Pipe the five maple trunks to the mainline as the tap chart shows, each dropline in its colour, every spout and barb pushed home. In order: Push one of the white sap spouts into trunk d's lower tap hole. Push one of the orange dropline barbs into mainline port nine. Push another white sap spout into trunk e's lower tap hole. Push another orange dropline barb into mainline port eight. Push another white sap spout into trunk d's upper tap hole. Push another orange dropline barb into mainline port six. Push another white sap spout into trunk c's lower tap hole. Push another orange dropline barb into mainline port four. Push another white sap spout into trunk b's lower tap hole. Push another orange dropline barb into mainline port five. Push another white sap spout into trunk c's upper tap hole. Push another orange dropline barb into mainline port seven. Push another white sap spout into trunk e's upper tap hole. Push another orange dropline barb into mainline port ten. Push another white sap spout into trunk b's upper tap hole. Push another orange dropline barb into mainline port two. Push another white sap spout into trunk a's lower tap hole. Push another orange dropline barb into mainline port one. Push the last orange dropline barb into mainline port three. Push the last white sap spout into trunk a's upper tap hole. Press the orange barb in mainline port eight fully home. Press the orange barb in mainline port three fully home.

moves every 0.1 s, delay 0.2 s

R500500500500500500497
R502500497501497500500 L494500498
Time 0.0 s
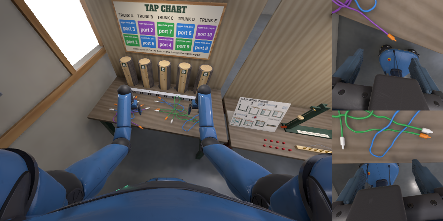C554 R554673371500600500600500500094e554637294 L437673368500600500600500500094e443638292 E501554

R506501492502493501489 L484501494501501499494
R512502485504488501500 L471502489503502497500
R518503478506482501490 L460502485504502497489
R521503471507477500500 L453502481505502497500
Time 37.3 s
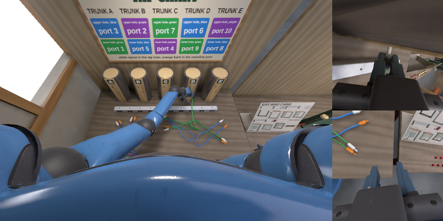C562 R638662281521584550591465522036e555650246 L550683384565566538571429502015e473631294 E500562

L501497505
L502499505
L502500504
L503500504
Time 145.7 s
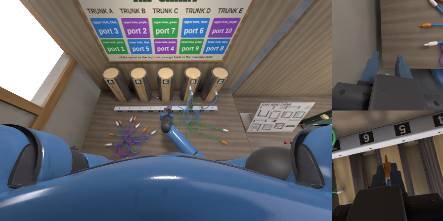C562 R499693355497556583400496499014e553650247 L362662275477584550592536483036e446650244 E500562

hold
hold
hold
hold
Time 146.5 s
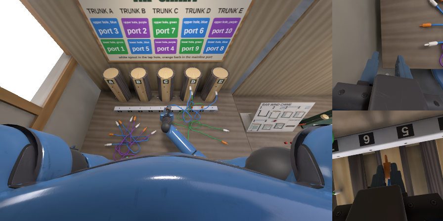C562 R499696357498553585400499498014e552650248 L362662275477584550592536483036e446650243 E500562

hold
hold
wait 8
R506500506
R514501514500499499500
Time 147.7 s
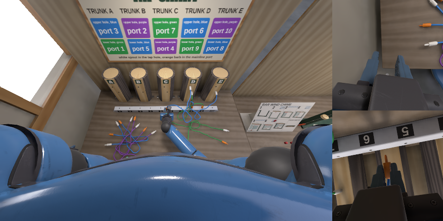C562 R499696357498553585400499498014e552650248 L362662275477584550592536483036e446650243 E500562

R519503519
R520504520
R516506515
R509508509
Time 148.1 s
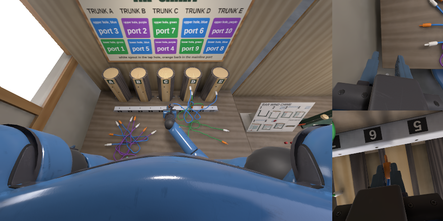C562 R504696362498553585400500497014e552650249 L362662275477584550592536483036e446650244 E500562

R504510503
R501510500
R499510500
R499509500499500500500
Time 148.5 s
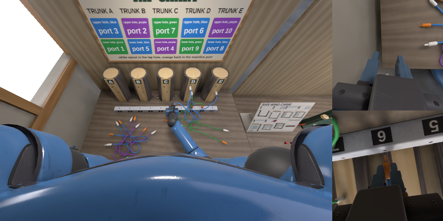C562 R509701367498553585400500497014e551650251 L362662275477584550592536483036e446650243 E500562

R500505500
hold
hold
hold
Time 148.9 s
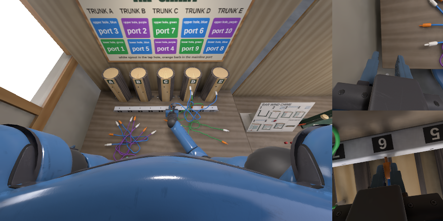C562 R509703367498554584400500497014e550650252 L362662275477584550592536483036e446650243 E500562

hold
R500504499
R500507499
R500509500
R500510500
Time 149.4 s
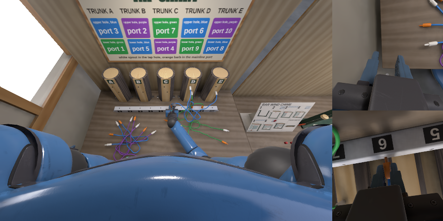C562 R509704367498553585400500497014e550650252 L362662275477584550592536483036e446650244 E500562

R500510501
R500512501
R500513501
hold
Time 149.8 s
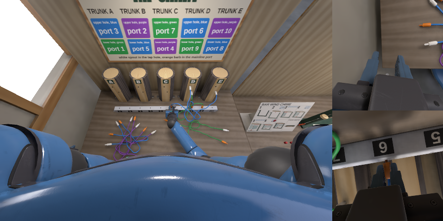C562 R509705368498552585400500498014e550650254 L362662275477584550592536483036e446651244 E500562

R501511501
hold
R500504500
R500501499
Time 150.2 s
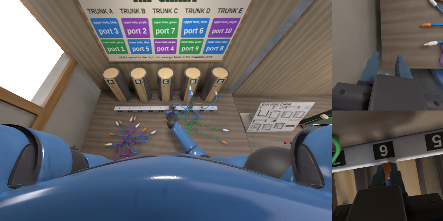C562 R509707368498553585400500498014e549650254 L362662275477584550592536483036e446650244 E500562

R500499499
R500497499
R500496499
hold
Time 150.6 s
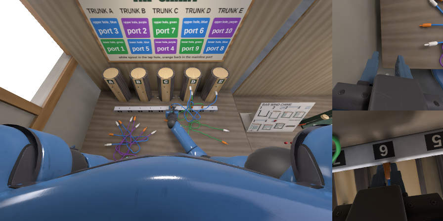C562 R509706367498554584400500498014e550650252 L362662275477584549592536482036e446650243 E500562

hold
hold
R500498499
R500500498
R500502498
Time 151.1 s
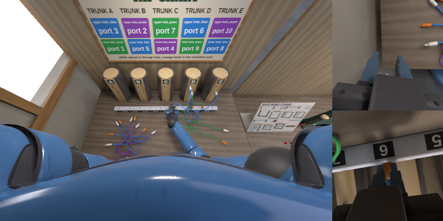C562 R509707367498554584400500497014e550650252 L362662275477584549592536482036e446650243 E500562

R500503499
hold
hold
R500501499
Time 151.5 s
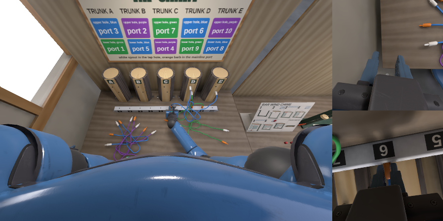C562 R509707368498553585400500497014e550650253 L362662275477584550592536483036e446650244 E500562

R500500499
R500499499
hold
hold
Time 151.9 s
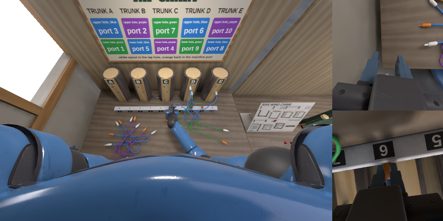C562 R509707367498554584400500498014e550650253 L362662275477584550592535482036e446650243 E500562

R500499499500500500516
hold
hold
hold
hold
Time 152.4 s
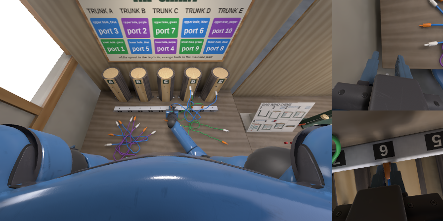C562 R509707367498554584400500498014e550650253 L362662275477584550592536482036e446650243 E500562

hold
R500499494500500500503 L504502503500501499500
R500497485 L511505510499503498500
R501494476 L520509519499505497500
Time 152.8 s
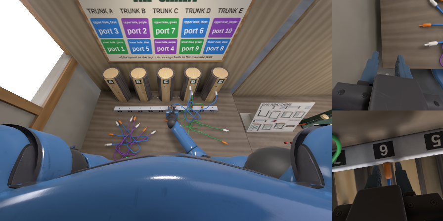C562 R509706367498554584400500498033e550650253 L362662275477584550592535482036e446650244 E500562

R501491469 L529512527499507496500
R502486462500501501500 L534515532498508495500
R503480456500502503500 L534516535498508494500
R508478455499506507503 L533517536499508493500
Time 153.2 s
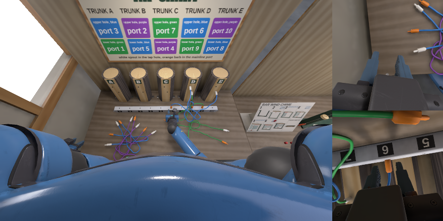C562 R509703355498554584400500498033e555650245 L372667285486586549592530474036e451650243 E500562

R514480456497511514500 L533517537499509493500
R519483459496515519500 L535518537499509493500
R522484463496517521500 L539517536499509494500
R523486469496518520500 L543517533498509494500
